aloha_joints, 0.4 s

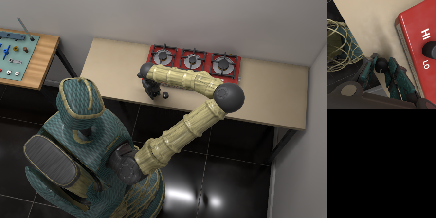R joints 126 25 62 134 -71 -61 20, 460 17 872, 0 0 -100, 97 -25 0, 30. Torso joints 505. Base. Camera -60 -636 2482, 27 31 -91, 63 -77 -8
[2.207, 0.431, 1.082, 2.338, -1.245, -1.056, 0.357, 0.27, 0.505, 0.000, 0.000, 0.000]

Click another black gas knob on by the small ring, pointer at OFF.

[2.182, 0.545, 1.183, 2.263, -1.184, -1.224, -0.299, 0.00, 0.505, 0.000, 0.000, 0.000]
